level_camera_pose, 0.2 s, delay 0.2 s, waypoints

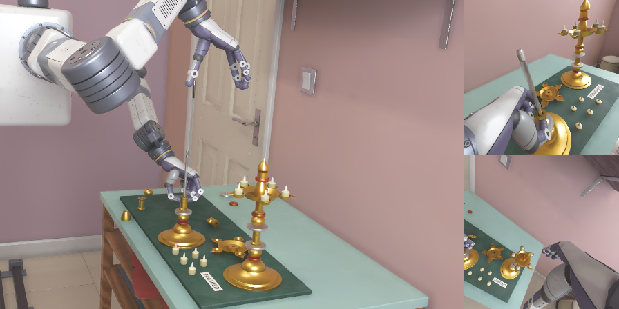R -25 146 1227, 0 100 0, 91 0 41, 96, tips 15 -12 123, 21 106 124, 4 106 125, -13 107 122, -28 104 102. L -90 520 1487, 7 89 -45, -100 4 -7, 5, tips 18 -32 107, 18 -60 108, 7 -45 63, -10 -43 56, -22 -42 51. Base. Camera 1440, 2 24 97, 100 -8 0
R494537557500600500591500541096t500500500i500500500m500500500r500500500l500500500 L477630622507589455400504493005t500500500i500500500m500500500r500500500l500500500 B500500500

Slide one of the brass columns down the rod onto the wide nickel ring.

R494536557 L477631622507589455400504492007t500502500i500498500l501501501
